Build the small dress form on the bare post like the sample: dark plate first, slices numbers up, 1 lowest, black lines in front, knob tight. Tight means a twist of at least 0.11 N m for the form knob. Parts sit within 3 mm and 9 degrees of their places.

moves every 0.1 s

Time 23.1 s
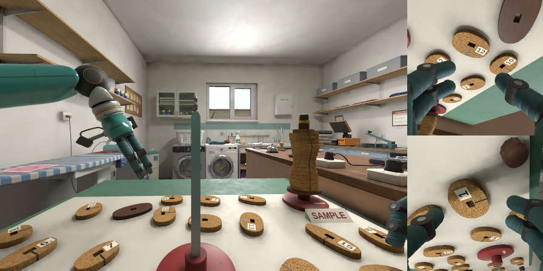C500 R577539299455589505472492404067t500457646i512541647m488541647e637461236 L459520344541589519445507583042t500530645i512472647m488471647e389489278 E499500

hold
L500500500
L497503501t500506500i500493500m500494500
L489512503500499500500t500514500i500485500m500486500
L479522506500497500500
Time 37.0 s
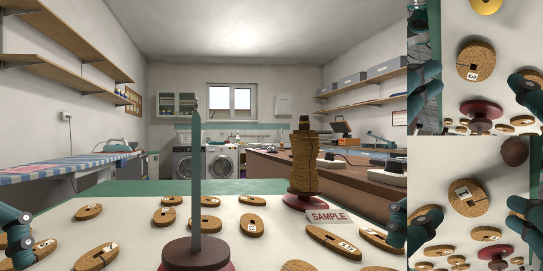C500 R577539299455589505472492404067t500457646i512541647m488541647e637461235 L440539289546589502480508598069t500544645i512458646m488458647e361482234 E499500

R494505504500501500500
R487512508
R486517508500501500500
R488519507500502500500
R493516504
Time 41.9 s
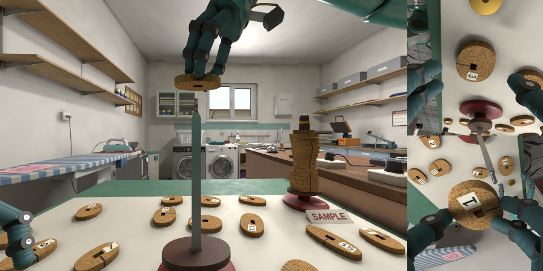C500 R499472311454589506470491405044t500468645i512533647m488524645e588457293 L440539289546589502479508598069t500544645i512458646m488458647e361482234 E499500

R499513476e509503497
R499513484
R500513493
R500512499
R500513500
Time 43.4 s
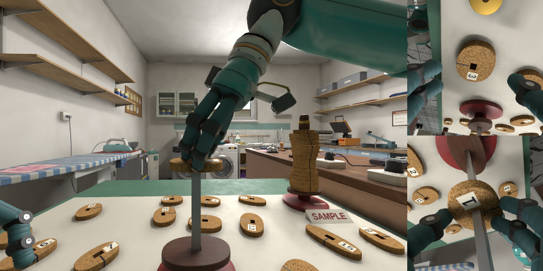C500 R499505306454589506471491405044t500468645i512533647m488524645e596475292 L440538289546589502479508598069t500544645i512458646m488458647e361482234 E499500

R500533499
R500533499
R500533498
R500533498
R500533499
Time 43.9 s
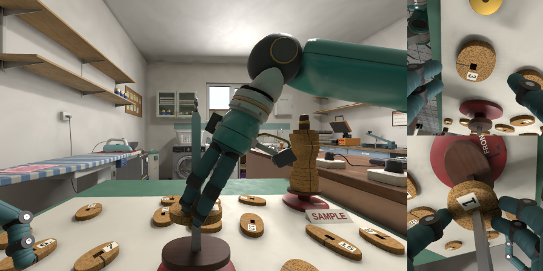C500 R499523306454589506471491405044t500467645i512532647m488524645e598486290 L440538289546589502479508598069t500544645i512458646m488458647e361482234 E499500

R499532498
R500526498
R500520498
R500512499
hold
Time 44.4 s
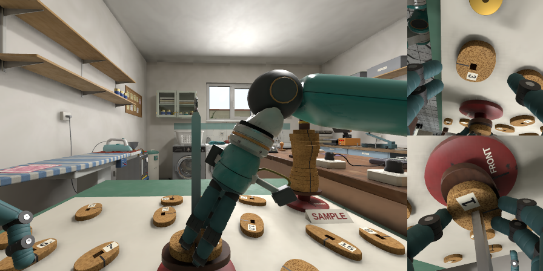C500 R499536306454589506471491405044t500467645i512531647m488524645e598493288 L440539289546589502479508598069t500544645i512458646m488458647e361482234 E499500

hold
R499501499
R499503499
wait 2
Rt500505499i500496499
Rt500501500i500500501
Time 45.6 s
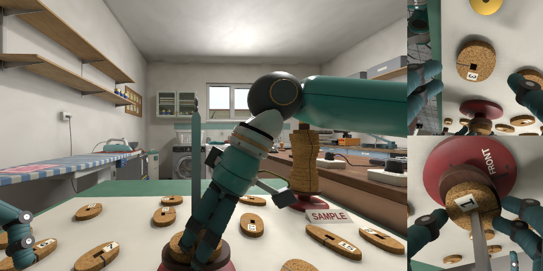C500 R499537306454589506471491405053t500462645i512536647m488527645e598493288 L440538289546589502479508598069t500544645i512458646m488458647e361482234 E499500

Rt500498500m500518502
Rm500508501
Rm500501500
Rm500497500
R500500500
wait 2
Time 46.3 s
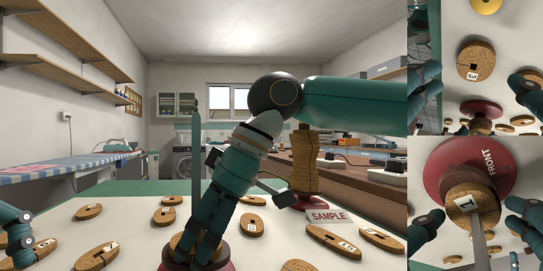C500 R499537306454589506471491405063t500459645i512539647m488540647e598493288 L440538289546589502479508598069t500544645i512458646m488458647e361482234 E499500

R506495499
R516487498
R526480500t500497500i500503500m500502500
R532477506
R525484521i500503500
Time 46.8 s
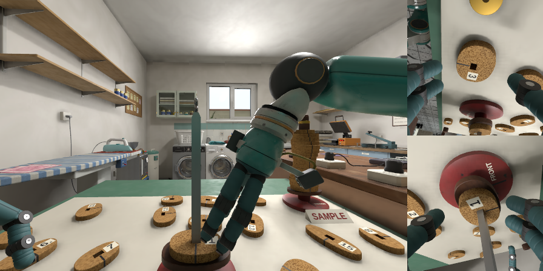C500 R509529306454589506471491405066t500458645i512541647m488541647e607487284 L440538289546589502479508598069t500544645i512458646m488458647e361482234 E499500

R508497542500499500500
R496510554500499499500e480503514
R493520556500499499500e474507515
R494524548e475511513
R496524537501500499500
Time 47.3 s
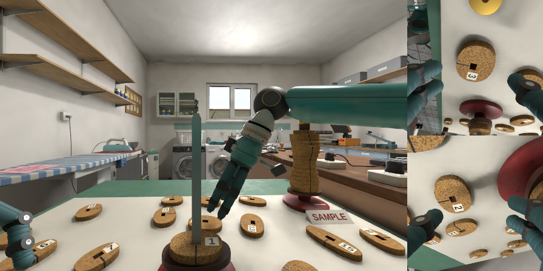C500 R510535332454589504472490404068t500457645i512542647m488542647e598490289 L440539289546589502479508598069t500544645i512458646m488458647e361483234 E499500

R498518524
hold
R499502502501500500500
hold
hold
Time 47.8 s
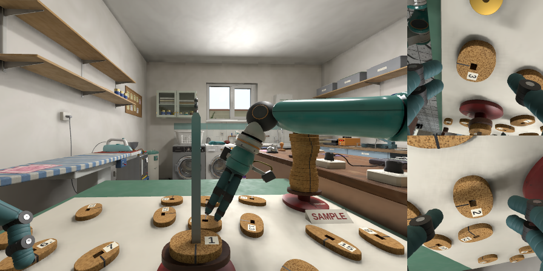C500 R509539338455589505472492404068t500457645i512542647m488542647e595492290 L440539289546589502479508598069t500544645i512458646m488458647e361482234 E499500

R492507502500501500500
R485514504500502500500
R484518504500502500500
R488518503
R494515502
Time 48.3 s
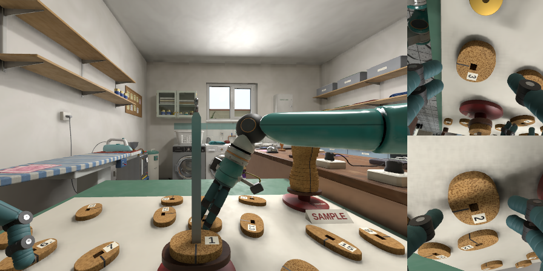C500 R503546340455589506470492405068t500457645i512542647m488542647e589496292 L440539289546589502479508598069t500544645i512458646m488458647e361482234 E499500

R498510500
R500505500
R500502500
hold
Rt500509500i500492500m500492500
Rt500512500i500488500m500488500
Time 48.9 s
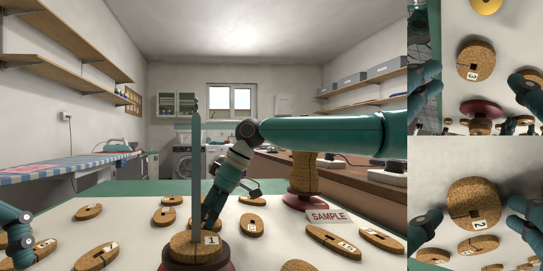C500 R503549340455589507470492405066t500458645i512541647m488540647e588497292 L440539289546589502479508598069t500544645i512458646m488458647e361482234 E499500

Rt500512500i500488500m500488500
Rt500502500i500498500m500498500
Rt500504499i500497499m500499499
Rt500507499i500494499m500497499
Rt500508499
Rt500509498i500491498m500495499
Rt500509498m500494499
Ri500491499
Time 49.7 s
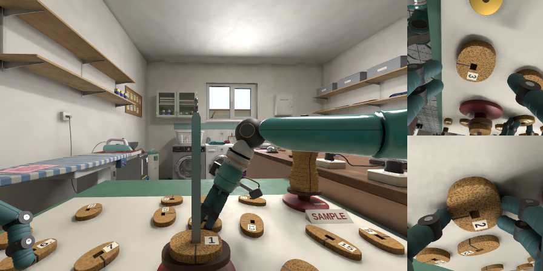C500 R503549340455589506470492405049t500466645i512534646m488531646e588497292 L440539289546589502479508598069t500544645i512458646m488458647e361482234 E499500

hold
R500496500
R500489500
R500475502500505500500
R501461503500513500500
R500451504501522500500e505471504
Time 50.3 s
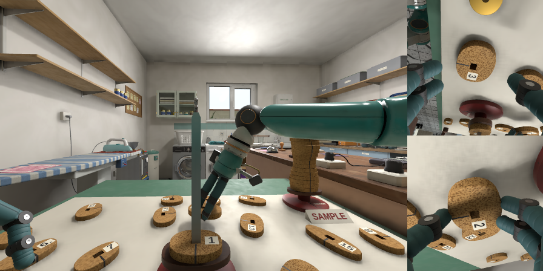C500 R503538341456589510462492408049t500466645i512534647m488531646e590492292 L440539289546589502479508598069t500544645i512458646m488458647e361482234 E499500

R500446505501530499500
R499446504500533499500
R498449503500535500500
R498452502500535500500
R498454501500535500500
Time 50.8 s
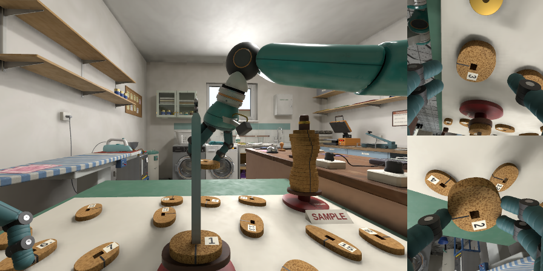C500 R503510343470589534416492447049t500466645i512534647m488531646e587475296 L440539289546589502479508598069t500544645i512458646m488458647e361482234 E499500

R497457499501535500500
R497460497501535500500
R497463495500535500500e470468504
R496466494500535499500e468467502
R496469492501535499500e467461498
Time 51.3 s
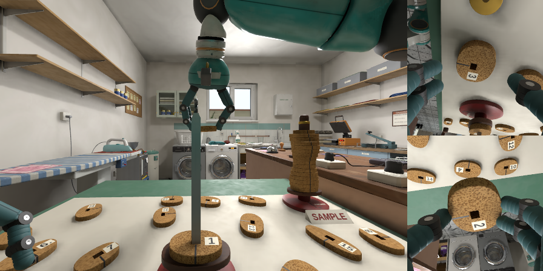C500 R502488341497589545401492510049t500466645i512534647m488531646e572458298 L440539289546589502479508598069t500544645i512458646m488458647e361482234 E499500

R496473490501535500500e470454492
R496474489501535500500e471452487
R497478488501535500500e468457485 Le500499500
R496481486501534500500e467462483
R496483484501534500500e468466481
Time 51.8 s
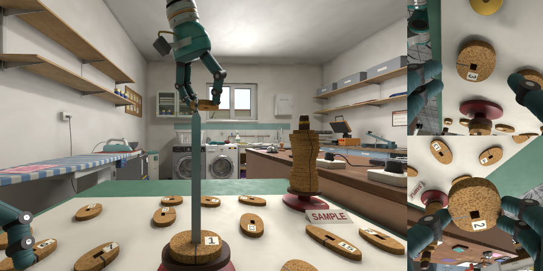C500 R500475334526589538427492568049t500466645i512534647m488531646e555435291 L440539289546589502479508598069t500544645i512458646m488458647e361482234 E499500

R496487482501535500500e468471480
R495488481501535501500e468474479
R495492480501534501500e470481481
R496495478501534500500e475491487
R496498478501531500500e481496491
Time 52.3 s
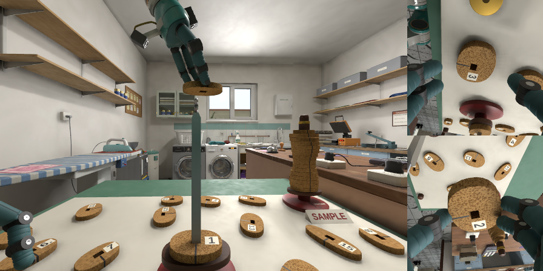C500 R498470323544589515485491598049t500466645i512534647m488531646e539423282 L440539289546589502479508598069t500544645i512458646m488458647e361482235 E499500

R496500482500526500500e486496491
R498501488500517500500e491497494
R499500494500507500500
hold
hold
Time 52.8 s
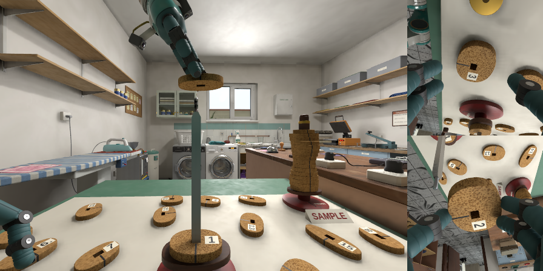C500 R496470317546589502511491599049t500466645i512534647m488531646e535422279 L440538289546589502479508598069t500544645i512458646m488458647e361482234 E499500

R500500501500500500500
hold
R500500500
R499501493
R498504482500498501500
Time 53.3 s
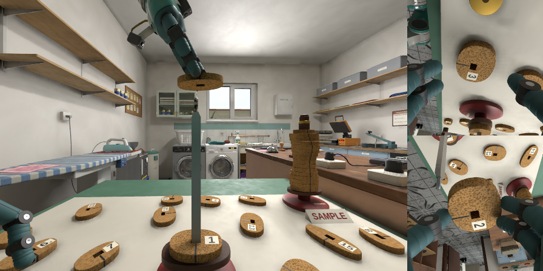C500 R496470316546589502511492599049t500466645i512534647m488531646e535421279 L440538289546589502479508598069t500544645i512458646m488458647e361482234 E499500

R497508475500497501500
R496512475500498500500
R497514481500499500500
R498513490
R500512497
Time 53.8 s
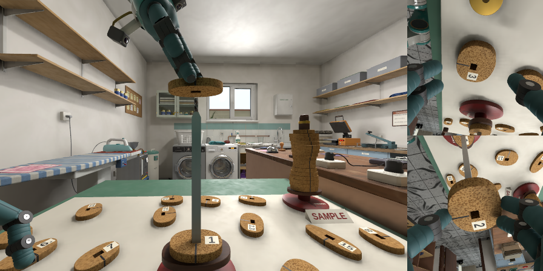C500 R495477305545589504508491599049t500466645i512534647m488531646e538419278 L440538289546589502479508598069t500544645i512458646m488458647e361482234 E499500

R500512500
R500514501e499502502
R500517500
R500518500
R500518500
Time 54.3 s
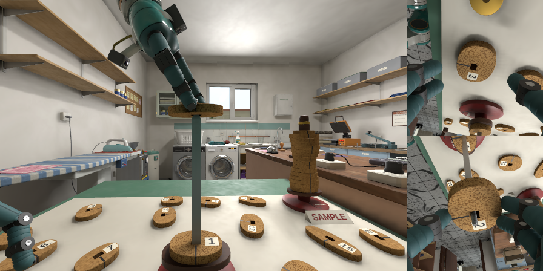C500 R495485305545589504508491599049t500466645i512534647m488531646e538422280 L440539289546589502479508598069t500544645i512458646m488458647e361482234 E499500

R500520500
R500525500
R500530500
R500531500e497512507
R500532500e496510505
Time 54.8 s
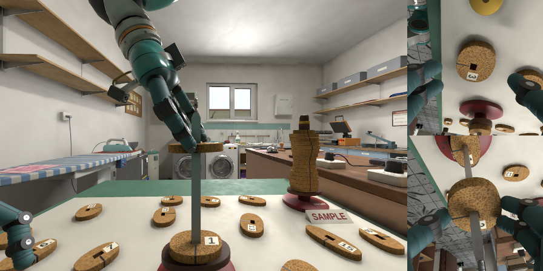C500 R495499305545589504508491599049t500466645i512534647m488530646e537427284 L440539289546589502479508598069t500544645i512458646m488458647e361482234 E499500

R500532500
R500532500
R501533500
R501532500500499500500
R500532500
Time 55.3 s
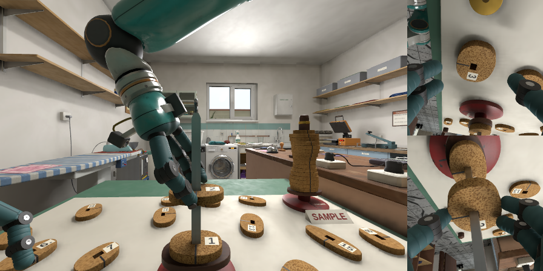C500 R495517305546589504508491599049t500466645i512534647m488530646e535436288 L440539289546589502479508598069t500544645i512458646m488458647e361482234 E499500

R500531500e494515505
R500531500e494514505
R500528500e496514504
R500520500500500501500
R500512500
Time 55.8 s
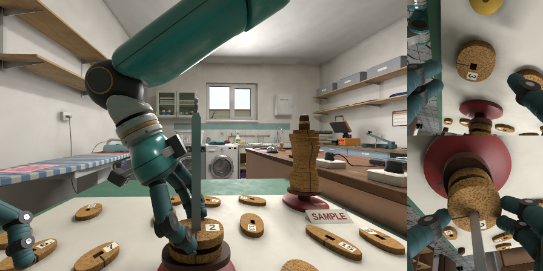C500 R495533305545589504508492599049t500466645i512534647m488530646e532444291 L440539289546589502479508598069t500544645i512458646m488458647e361482234 E499500

R500506500
hold
hold
R500501500
R500502500
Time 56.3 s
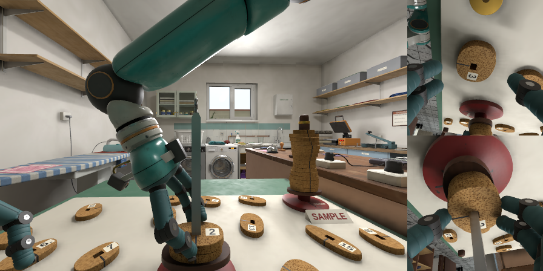C500 R494534305545589504508491599049t500466645i512534647m488530646e531445291 L440539289546589502479508598069t500544645i512458646m488458647e361482234 E499500

R500502500
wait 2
Rt500504499i500495499m500497499 L508508501500500501500
Rt500500501i500499500m500499500 L517517502
Rt500499500i500501500m500502500 L519521503500501500500
Rt500498500i500503500m500503500 L516520502
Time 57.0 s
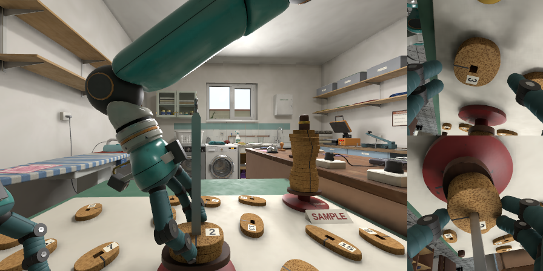C500 R494534305545589504508491599051t500465645i512535647m488530646e531445291 L446545290545589502480508598069t500544645i512458646m488458647e363491239 E499500

Rt500497499i500504500m500505500 L509516501
R498499500t500493500i500506500m500510500 L502512500t500496500i500504500m500504500
R489491499t500495500i500504500 Lt500488500i500512500m500512500
R479482499 L499503499t500488500i500512500m500512500
R472478505500498500500t500491500i500509500m500510500 Lt500488500i500506500m500506500
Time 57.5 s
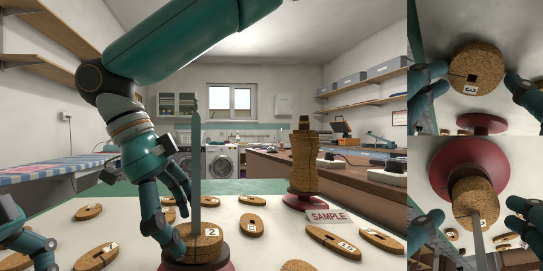C500 R490530305545589504508492599065t500459645i512540647m488540646e528444290 L448549290545589503480507598055t500538646i512466647m488466647e365495240 E499500

R473478514500494500500t500485501i500515500m500515501 Lt500499500i500501500m500505500
R491486531500487499500t500487500m500513500e494501497 Lt500497499i500502499m500502499
R512495548500481499500e509502505 Lt500493499i500506499m500504499
R523500556499478500500e520504511 Lt500489499i500507499m500504499
R525501555499476500500t500499500e524501510
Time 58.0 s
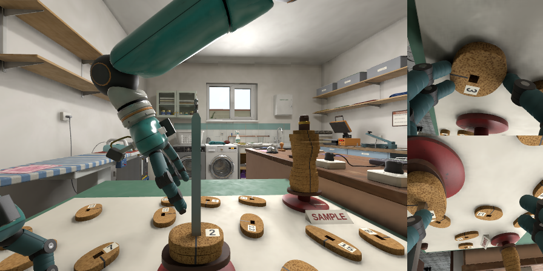C500 R489524324543589515482492598094t500444645i512555647m488555646e528446290 L448550290545589503480507598052t500538645i512468646m488471646e365495240 E499500

R527503553499474500500e526502511 Li500507499m500505499
R528503552499472500500e531501510 Lt500489498
R532506549499470500500
R535507545500468500500
R537510538500466500500
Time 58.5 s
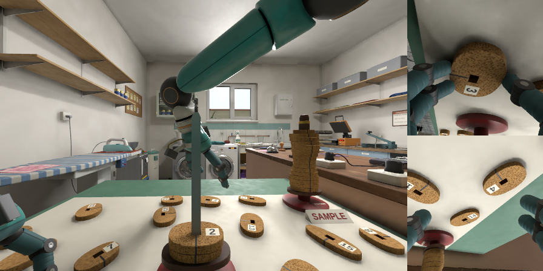C500 R505527353529589534434493574095t500444645i512555647m488555646e547447296 L448549290545589503480507598051t500537645i512468646m488471646e365495240 E499500

R536511530499466500500e548501504
R531511519499471499500e542500500
R523509511500478500500e533501499
R512505505500488500500
hold
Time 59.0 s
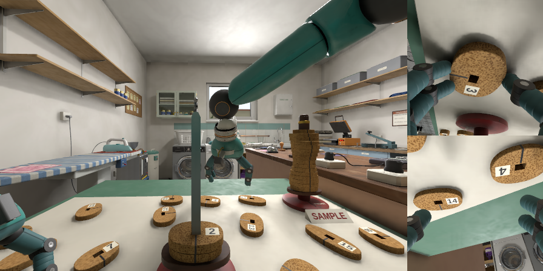C500 R520531363511589544407494537095t500443645i512555647m488555646e566448297 L448549290545589503480507598051t500537645i512468646m488471646e364495240 E499500

hold
R500500500
L500501498
L500496498
L501487499
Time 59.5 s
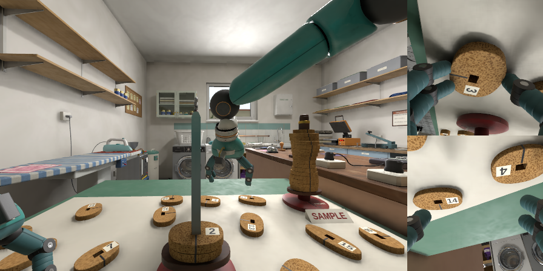C500 R520531363511589544407494537095t500443645i512555647m488555646e567448296 L448549290545589502480508598051t500537645i512468646m488470646e364494240 E499500

L504473501
L509462501
L516453502
L520450503
L523449503
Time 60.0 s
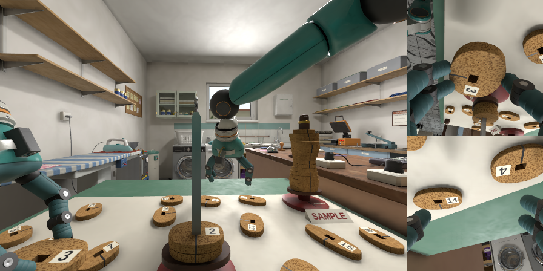C500 R520531363512589544407494537095t500443645i512555647m488555646e566448296 L455527291545589502480508598051t500536645i512468646m488470646e367488249 E499500

L525450503499501500500t500491499m500507499
L525450504
L526451504500501500500
L528452504
L530452504
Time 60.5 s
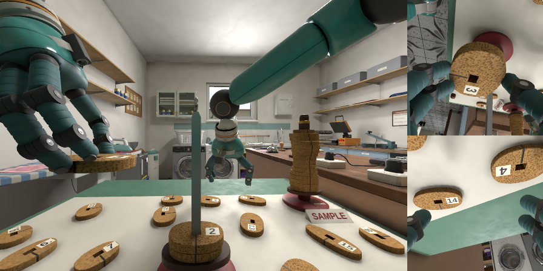C500 R520531363512589544407494537095t500443645i512555647m488555646e566448296 L469500292545589501481508598051t500536645i512468646m488470647e379481270 E499500

L533453504
L535456504e537470532
L537458504
L538461504501501500500
L534470504
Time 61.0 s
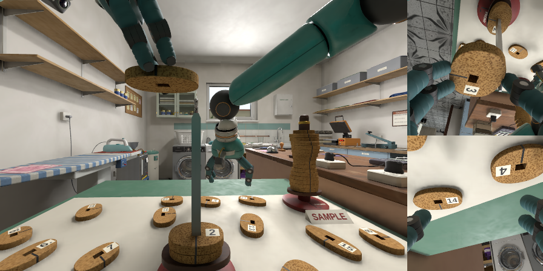C500 R520532363512589544407494537095t500443645i512555647m488555646e566448296 L486478294545589500482509598051t500536645i512468646m488470647e400466287 E499500

L527479503
L515490501
hold
hold
hold
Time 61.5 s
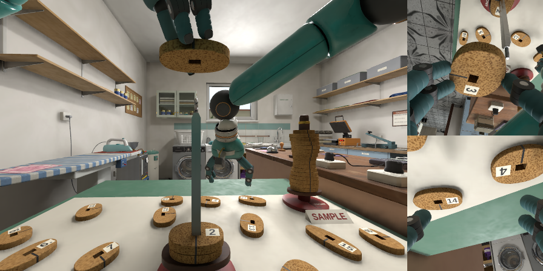C500 R520532363512589544407494537095t500443645i512555647m488555646e566448296 L496470295545589501482508598051t500536645i512468646m488470647e408461291 E499500

L500503513500499499500
L499507525500498499500
L499513525500498500500
L500516519
L500515511
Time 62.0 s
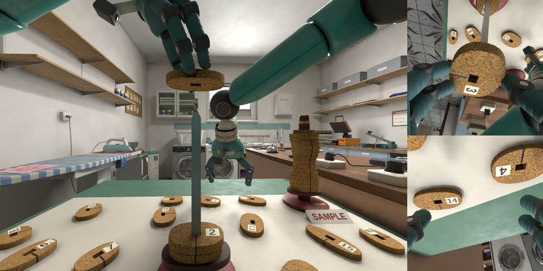C500 R520532363512589544407494537095t500443645i512555647m488555646e566448296 L496474303545589502480508598051t500536645i512468646m488470647e408465291 E499500

L500513504
L500513501
L500514500
L499516500500499500500
L499518500
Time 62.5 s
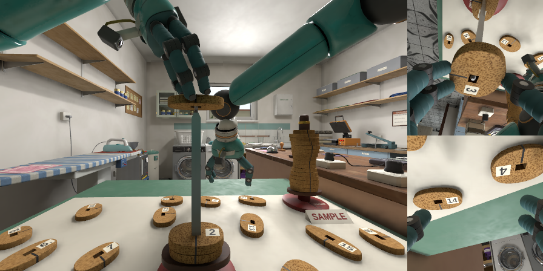C500 R520532363511589544407494537095t500443645i512555647m488555646e566448296 L495483306545589502479508598051t500536645i512468646m488470647e407470291 E499500

L500520499
L500522499
L500526499e493513496
L500531500e492516496
L500533500e493519496
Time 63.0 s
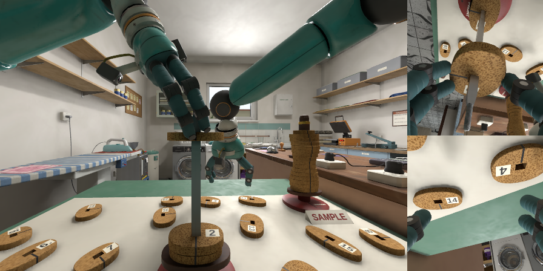C500 R520532363511589544407494537095t500443645i512555647m488555646e566448296 L496497306546589502479508597051t500537645i512468646m488470647e404478289 E499500

L500534499e494521495
L500532499e494519494
L500533499e496519495
L500534499e495520495
L500533499e495519494
